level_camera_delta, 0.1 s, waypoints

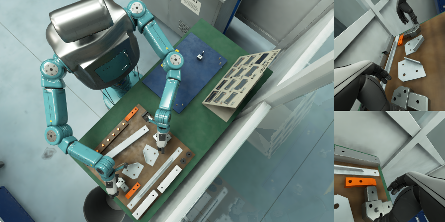R -266 1119 -144, 0 100 0, -3 0 -100, 70, tips 15 4 125, 21 89 126, 4 90 125. L -30 1119 84, 0 100 0, -1 0 100, 71, tips 15 -4 124, 21 -89 126, 4 -90 125. Base. Camera 1201, 0 97 23, 100 0 0

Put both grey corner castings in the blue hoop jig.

R500502500500500500499t500500500i500500500m500500500 L500501501501500500501t500500500i500500500m500501500 B499500500
